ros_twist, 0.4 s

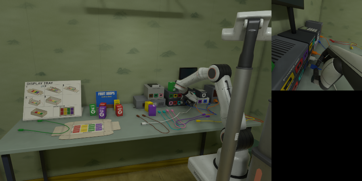R 744 -97 849, 43 -1 -90, -4 -100 0, 2, tips 26 50 154, 26 81 157, 9 65 88, -14 61 78, -32 60 71. Base. Camera -563 670 1391, 94 -21 -27, -21 -98 1

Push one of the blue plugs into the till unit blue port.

twist: {linear: {x: 0.027, y: 0.000, z: 0.000}, angular: {x: 0.00, y: 0.00, z: 0.00}}
gripper: {position: 0.000}
thumb: {thumb_x: 0.000, thumb_y: 0.000, thumb_z: 0.000}
index: {index_x: 0.000, index_y: 0.000, index_z: 0.000}
middle: {middle_x: 0.000, middle_y: 0.000, middle_z: 0.000}
ring: {ring_x: 0.000, ring_y: 0.000, ring_z: 0.000}
little: {little_x: 0.000, little_y: 0.000, little_z: 0.000}
cmd_vel: {linear: {x: 0.000, y: 0.000}, angular: {z: 0.000}}
